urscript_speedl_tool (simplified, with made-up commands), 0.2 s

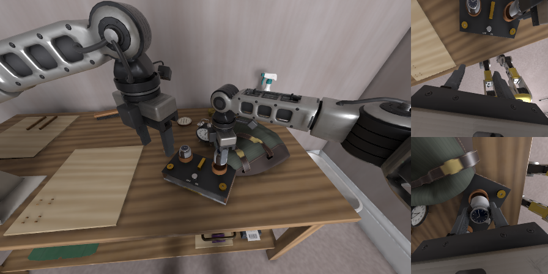R 54 375 351, 1 100 -1, 19 -1 -98, 46. L -110 228 244, 0 100 0, 86 0 -50, 62. Base. Head 10 40. Camera 1313, 0 64 77, 100 0 0

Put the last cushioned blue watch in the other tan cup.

right: speedl(in_tool([-0.004, -0.003, 0.055, 0.00, 0.00, 0.00]), a=5)
right: rq_move(158)
left: speedl(in_tool([0.000, 0.000, 0.000, 0.00, 0.00, 0.00]), a=5)
left: rq_move(110)
set_base([0.000, 0.000, 0.00])
set_head([0.00, 0.00])
